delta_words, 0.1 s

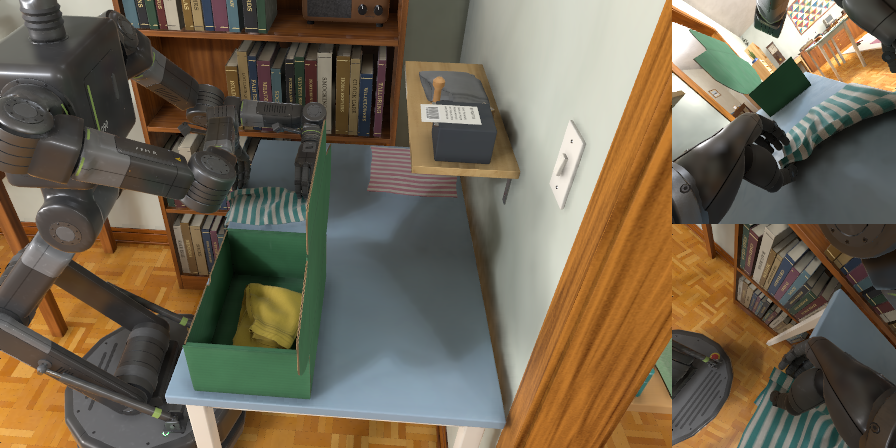R -281 840 1211, -1 93 -36, 3 36 93, 34, tips 15 22 125, 21 72 125, 4 72 126, -12 73 122, -28 74 109. L -77 839 1194, -2 90 -44, 7 44 90, 32, tips 15 -25 124, 21 -72 125, 4 -72 126, -13 -73 122, -28 -74 110. Base. Camera 1623, 1 62 78, 100 -1 0

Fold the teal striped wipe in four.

R right 0 close 1t500501500i500500500m500500500r500500500l500500500 L down 2 away 1 tipaway 0 open 10t499510502i500500500m500500500r500500500l500500500 B500500500
